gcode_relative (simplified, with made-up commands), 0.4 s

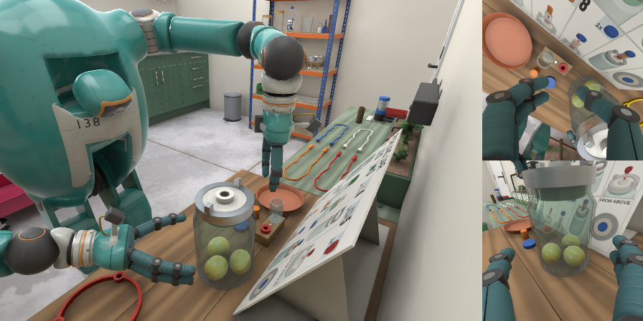R 446 -70 848, 63 75 -18, 77 -64 0, 126, tips 0 -75 145, 12 74 147, -12 74 147. L 533 115 936, 0 0 -100, 55 -83 0, 37, tips 0 27 146, 12 -26 147, -12 -26 147. Base. Camera 740 -313 1221, -49 74 -47, 83 56 2

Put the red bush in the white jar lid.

T2 G91 G1 X-1.4 Y-1.4 Z-36.1 A0.0 B0.1 C32.3 S36.9
